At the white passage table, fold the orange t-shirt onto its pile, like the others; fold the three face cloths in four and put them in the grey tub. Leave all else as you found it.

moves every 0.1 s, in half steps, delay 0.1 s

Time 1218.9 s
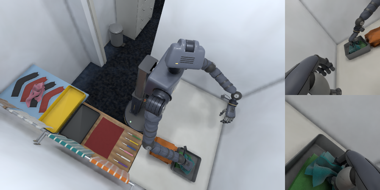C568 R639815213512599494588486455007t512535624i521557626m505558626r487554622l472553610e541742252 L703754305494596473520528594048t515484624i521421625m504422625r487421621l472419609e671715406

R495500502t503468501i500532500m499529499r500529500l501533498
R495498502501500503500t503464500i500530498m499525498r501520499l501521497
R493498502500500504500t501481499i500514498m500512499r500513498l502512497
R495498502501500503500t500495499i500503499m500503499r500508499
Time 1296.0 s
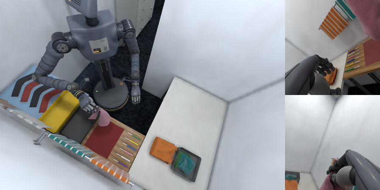C568 R448715305570556456525423441000t512542624i522549625m503552627r488547622l473549609e335728366 L512770340513587453508547588046t515484624i521422625m504423625r487422621l472420609e511754463

B494500482
R506502496 B498500499
R508502495 L505504498 B500500513
L504502500 B500500526
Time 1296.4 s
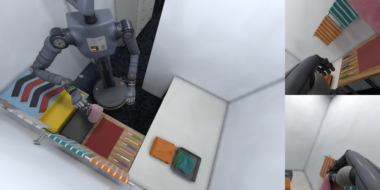C568 R438715307567556452521423439000t512542624i522549625m503552627r488547622l473549609e330729376 L504770339510587452514547587046t515484624i521422625m504423625r487422621l472420609e511754461

R504500501 L503500503 B500500538
B500500548
L501498503 B500500557
R502500501 B500500565
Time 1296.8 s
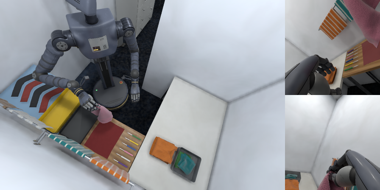C568 R453715309572556459527423442000t512542624i522549625m503552627r488547622l473549609e338729365 L515770347515587453504547588046t515484624i521422625m504423625r487422621l472420609e509754469

B500500571
L502502501 B500500574
R501498503 L501500503 B500500574
B500500573
